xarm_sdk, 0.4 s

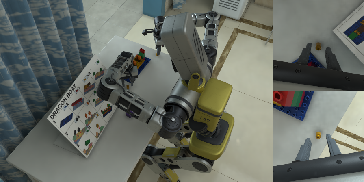R 373 -363 47, 0 0 -100, 59 -80 0, 40. L 408 -50 32, 0 0 -100, 80 60 0, 37. Base. Camera -128 811 1274, 30 -54 -79, -88 -48 0
right.set_servo_cartesian([373.2, -363.3, 47.0, -180.0, -0.2, 36.5])
right.set_gripper_position(308)
left.set_servo_cartesian([408.3, -50.4, 31.7, 180.0, -0.1, 126.6])
left.set_gripper_position(285)
base.move(0.0, 0.0, 0.0)

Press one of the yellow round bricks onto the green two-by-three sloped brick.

right.set_servo_cartesian([373.1, -363.3, 47.0, -180.0, -0.2, 36.5])
left.set_servo_cartesian([408.3, -50.2, 13.9, 180.0, -0.1, 126.6])
base.move(-0.1, 0.0, 0.0)
